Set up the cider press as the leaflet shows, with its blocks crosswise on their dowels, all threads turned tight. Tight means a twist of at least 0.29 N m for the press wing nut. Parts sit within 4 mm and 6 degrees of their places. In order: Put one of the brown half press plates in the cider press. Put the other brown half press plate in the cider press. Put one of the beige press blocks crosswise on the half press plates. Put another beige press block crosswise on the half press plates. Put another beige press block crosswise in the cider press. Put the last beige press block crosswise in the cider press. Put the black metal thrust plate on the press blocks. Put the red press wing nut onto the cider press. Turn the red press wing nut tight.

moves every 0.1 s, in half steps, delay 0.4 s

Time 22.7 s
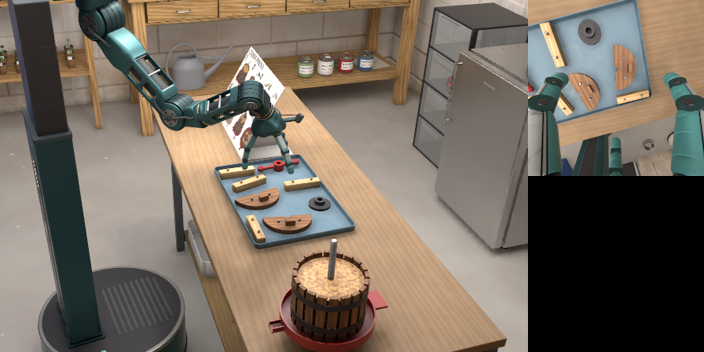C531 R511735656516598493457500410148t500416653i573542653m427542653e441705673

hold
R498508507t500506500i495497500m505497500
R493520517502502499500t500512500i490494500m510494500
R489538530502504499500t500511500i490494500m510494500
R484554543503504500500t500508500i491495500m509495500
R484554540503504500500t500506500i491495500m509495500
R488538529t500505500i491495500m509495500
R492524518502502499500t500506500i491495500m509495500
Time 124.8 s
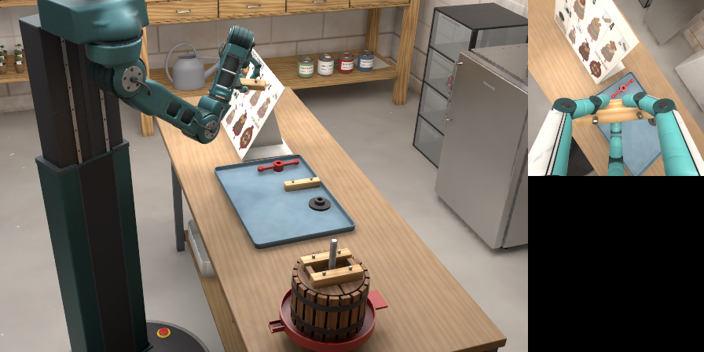C531 R491699718530584545573510432028t500480650i517510650m476514653e459705652

R500500500 B501500423
B501500420
B501500418
B501500417
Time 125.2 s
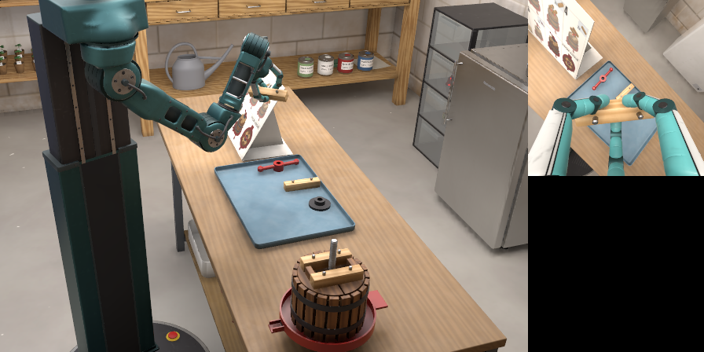C531 R509699699537584538559510420028t500480650i517510650m476514653e465705641

B501500417
B501500418
B501500421
B500500425
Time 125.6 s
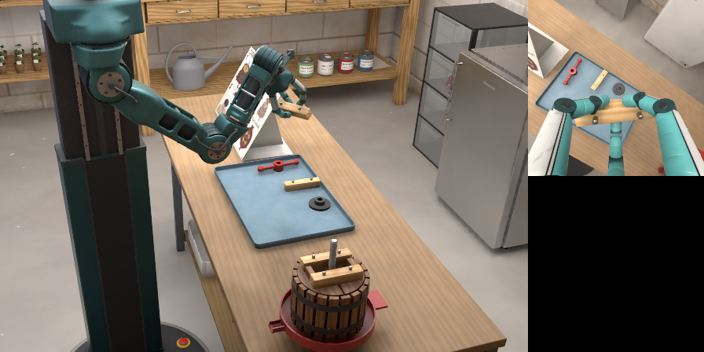C531 R526699671545584528538510408028t500480650i517510650m476514653e469705625

B500500431
B501500437
B501500444
B501500451
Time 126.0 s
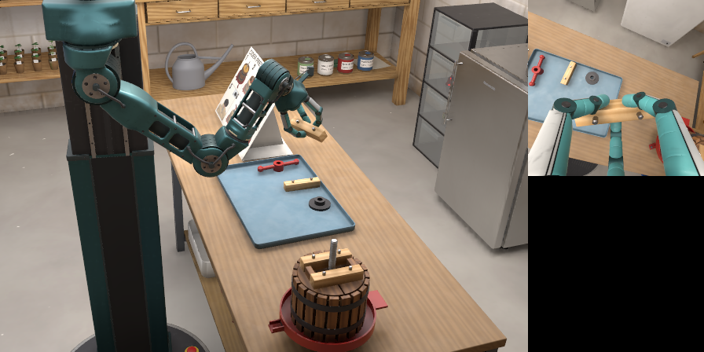C531 R535699640551584517515510402028t500480650i517510650m476514653e469705608

B500500459
R500500503 B500500468
B500500478
B501500488
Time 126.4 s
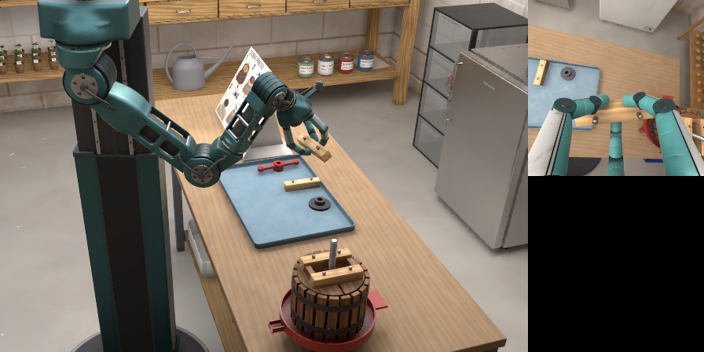C531 R537699615553584507497510401028t500480650i517510650m476514653e466705596

R500498503 B503500496
B511500500
B524500501
B537500499
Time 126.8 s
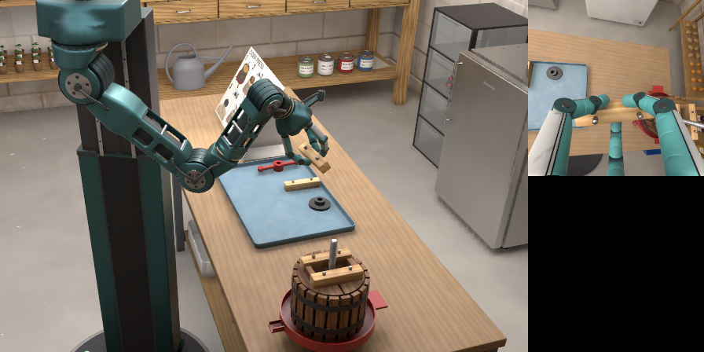C531 R536699604554584503489510401028t500480650i517510650m476514653e464705589

B548500498
B556500497
B562500498
B564500498
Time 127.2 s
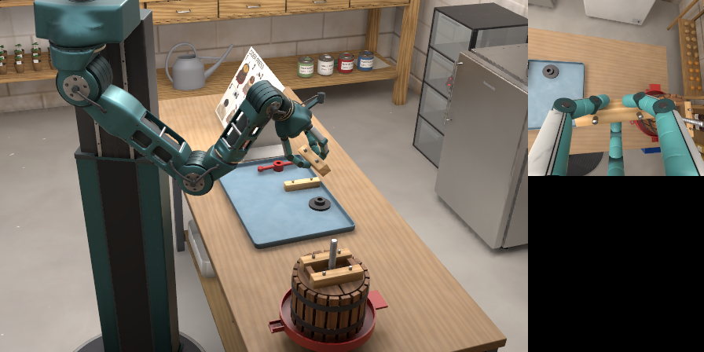C531 R536699599553585502488510401028t500480650i517510650m476514653e463705585

B563500498
B559500498
B553500498
B543500498
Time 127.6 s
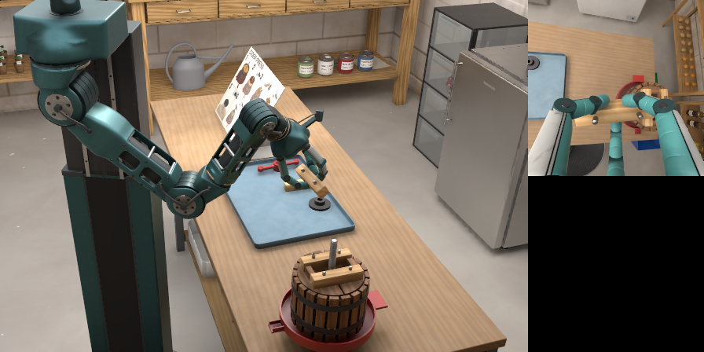C531 R533699572554584502488510401028t500480650i517510650m476514653e460705561

B532500499
B519500500
R499500508
hold
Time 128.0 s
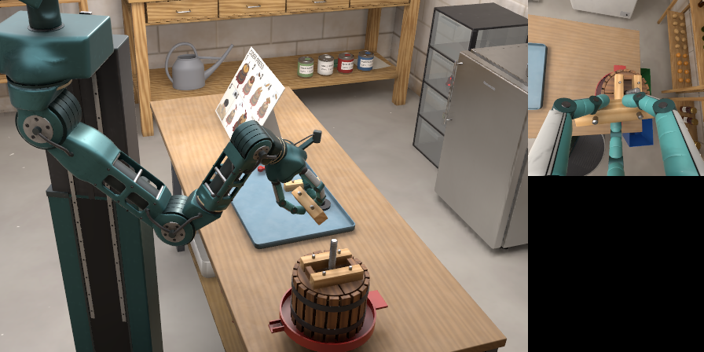C531 R530699547554584502487511401028t500480650i517510650m476514653e457705536

hold
hold
hold
hold
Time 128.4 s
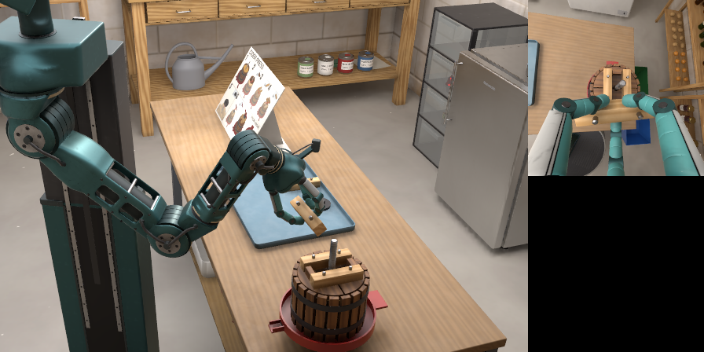C531 R529699540554584502487511401028t500480650i517510650m476514653e456705526

hold
hold
R503502500497500505500
R509504495496502511500
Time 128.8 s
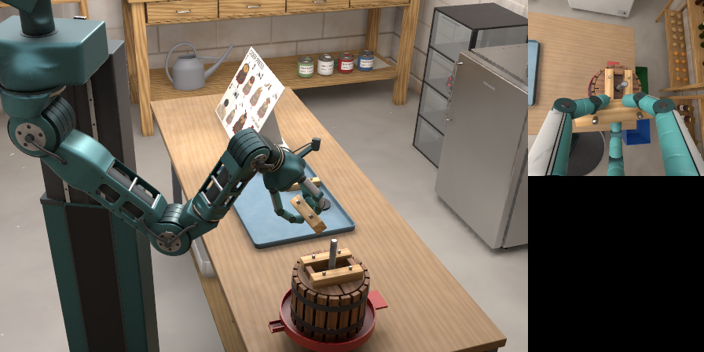C531 R529699540554584502487510401028t500480650i517510650m476514653e456705527

R515508490496504520500
R521512487493504525500
R527516485489504530500
R531522484488506532500
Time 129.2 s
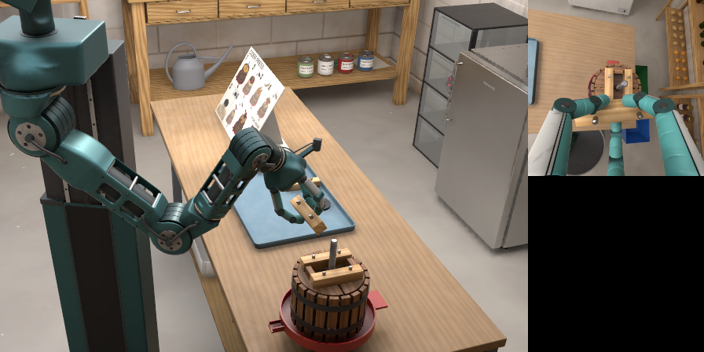C531 R529699540551586501487509401028t500480650i517510650m476514653e457704527

R528528484489506533500
R522538486492504533500
R512552492494502524500
R506564498496502514500
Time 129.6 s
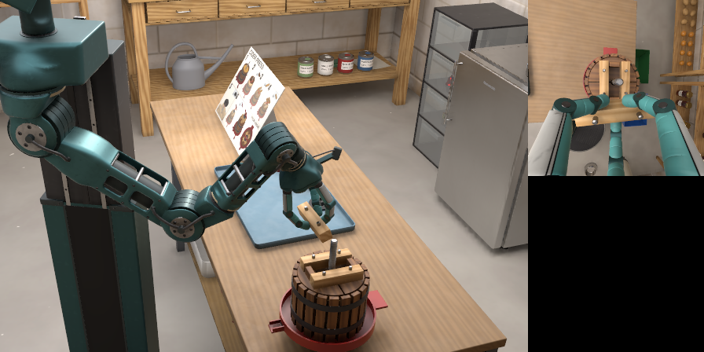C531 R534703537533594494483500401028t500480650i517510650m476514653e463696528

R502560499
R500546500
R499530498
R499518498
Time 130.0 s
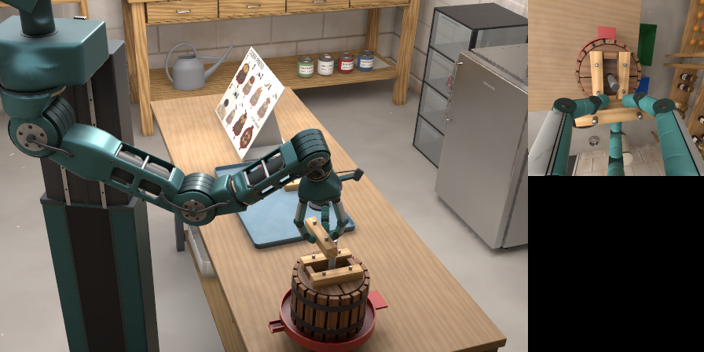C531 R537713535513598488481491402028t500480650i517510650m476514653e469686529

R500506500
R500502500
hold
hold
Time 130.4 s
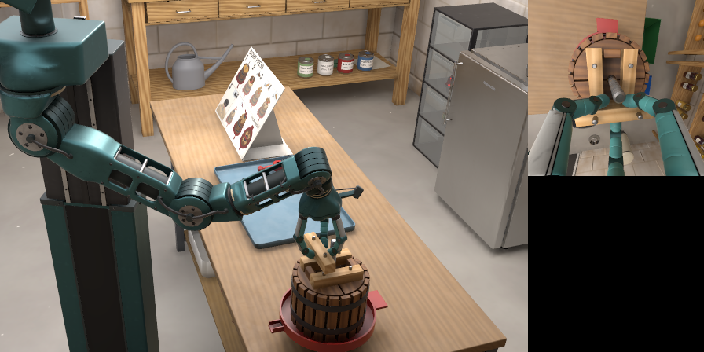C531 R537722535511599488481490402028t500480650i517510650m476514653e467689529

hold
R498502501500500503500
R498504501498500504500
R501504502498500507500
R501504502498500507500
R501506502498500507500
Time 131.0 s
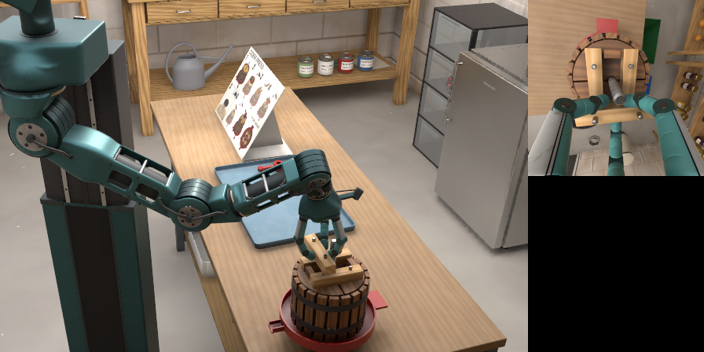C531 R538722534512599488481490402028t500480650i517510650m476514653e467690529

R498506501497500505500
R501504502497500505500
R500506503498500507500
R500508503498500507500
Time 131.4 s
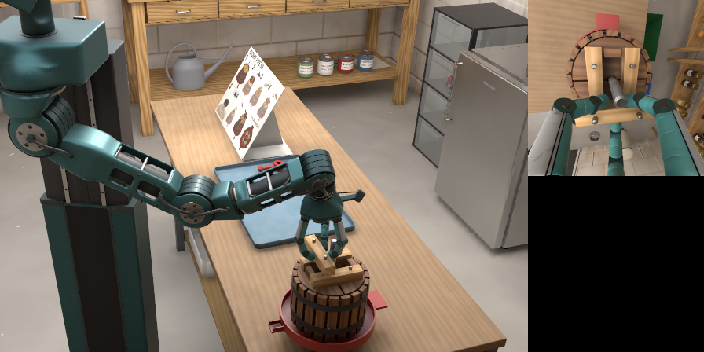C531 R538723535507599487481488403028t500480650i517510650m476514653e468688529

R500508500
R500508500
R499510498
R500510500500502500500
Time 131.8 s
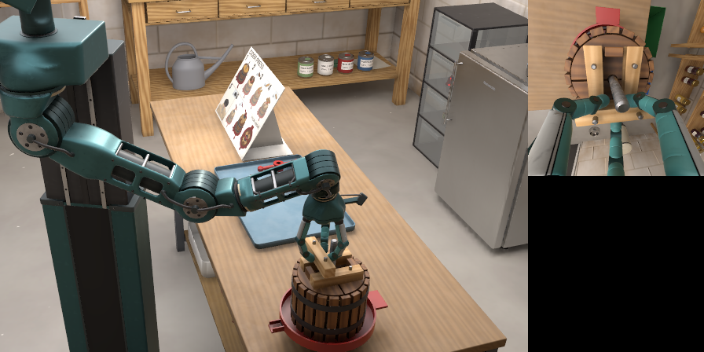C531 R538725535502599485482485403028t500480650i517510650m476514653e470685530

R498512501
R498512501
R500500500
hold
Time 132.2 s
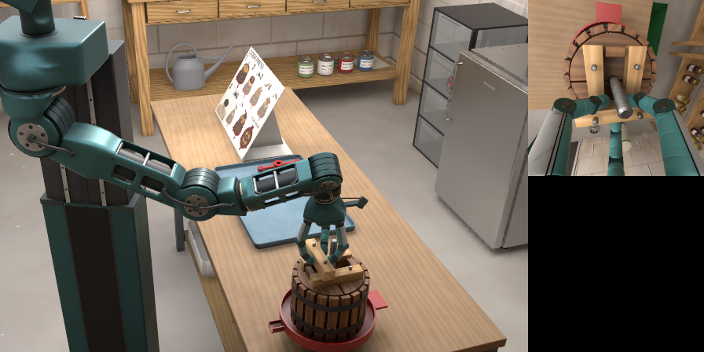C531 R538727535501599484482485403028t500480650i517510650m476514653e470684530

hold
hold
R498498501
hold
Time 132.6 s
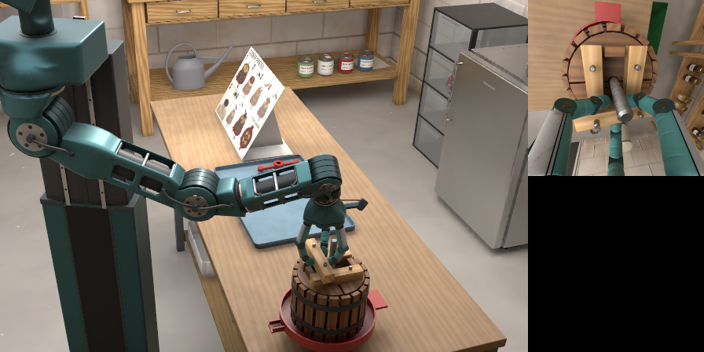C531 R538728535501599484481485403027t500481649i516510650m476514652e470684530

hold
hold
R498500501497502500500
R498500501493502498500
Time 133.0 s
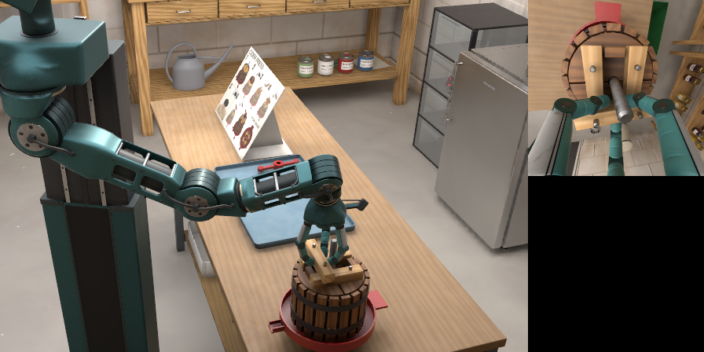C531 R538728535501599484481485403027t500481649i516509650m476514652e470684530

R500502503490502498500
R500502503489500499500
R498504501493500501500
R500506500
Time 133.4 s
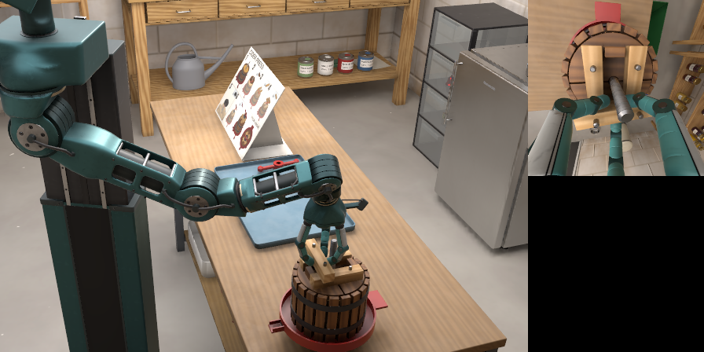C531 R538728535501599483481484403027t500481649i516509650m476514652e470685531

R500508500
R500508500
R500508500
hold
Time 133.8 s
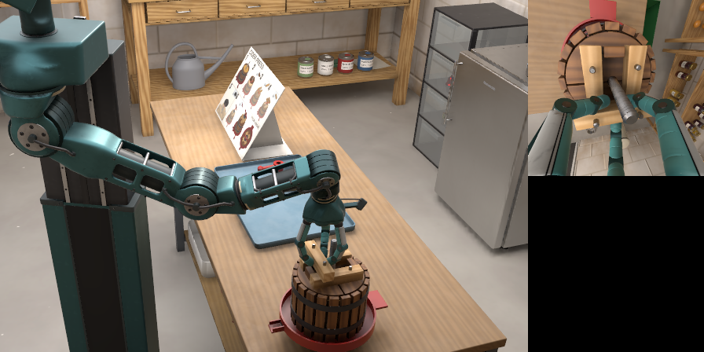C531 R538728535501597477480477405027t500481649i516509650m476514652e470685533

hold
R503500500
hold
hold
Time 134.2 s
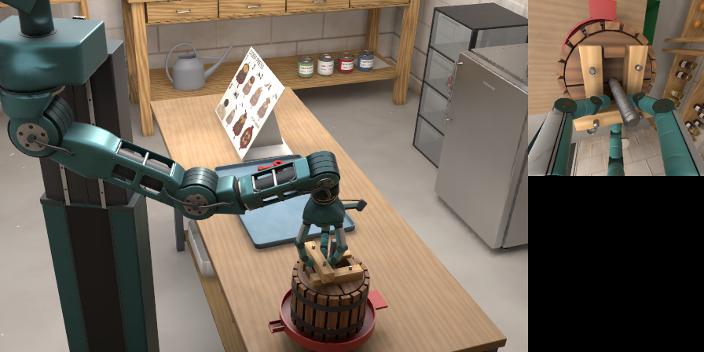C531 R538729535501597477480477405027t500481649i516509649m476514652e470685533

hold
hold
R500500500
hold
hold
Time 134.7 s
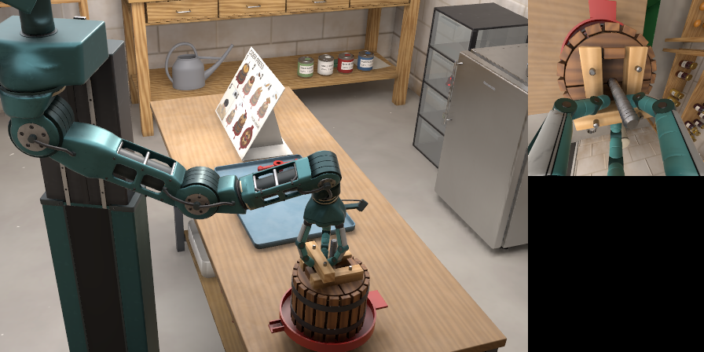C531 R538729535501597477480477405027t500481649i516509649m476514652e470685533

hold
Rt500502499m515491494
Rt500497501i500500499m509495497
Rt500490502i508505502m501500499
Rt500486503i512507503m496502500
Rt500486503i512507503m496503500
Rt500487503m496502500
Rt500488503i503502501m498501500
Rt500488503
Rt500488503
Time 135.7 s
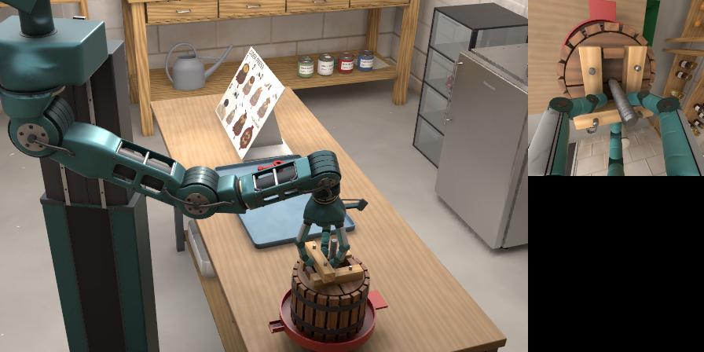C531 R538728535501597477480478405040t500474650i525514652m473515652e470685533

Ri499500500
Rt500488504
hold
R500504503
R498494501t500489503
R498476501t500490502
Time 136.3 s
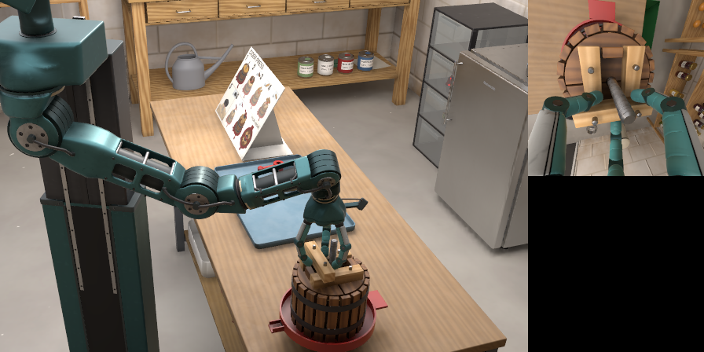C531 R538728535501597477480478405049t500469651i530517653m471517653e470685533

R498446501
R499420498499502496500t500505499
R492414491501504489500t500509498
R489426481501504480500t500508498
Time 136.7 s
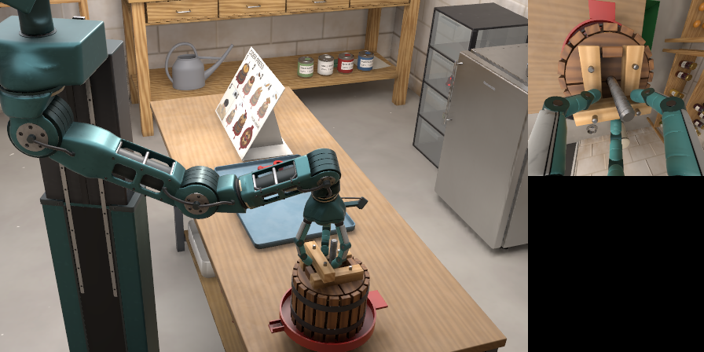C531 R538727535501597477480478405053t500463654i529517653m471517653e470684533

R486456475503506473500
R484480469504506468500
R479494457501504465500
R471498446498504464500
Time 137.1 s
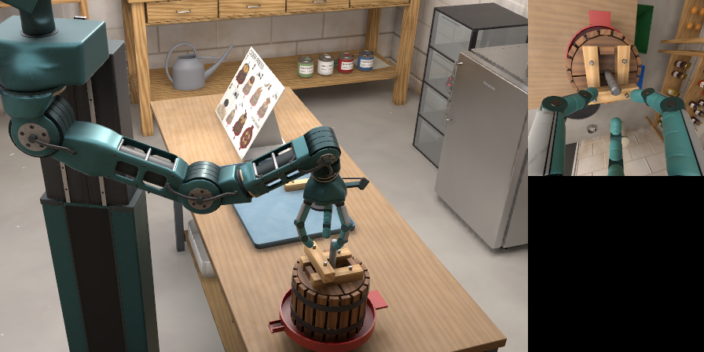C531 R537713535505597477478479405053t500462654i529517653m471517653e471682532

R461500428500510466500
R457500413504516468500
R455498402506520476500
R455498396508522488500
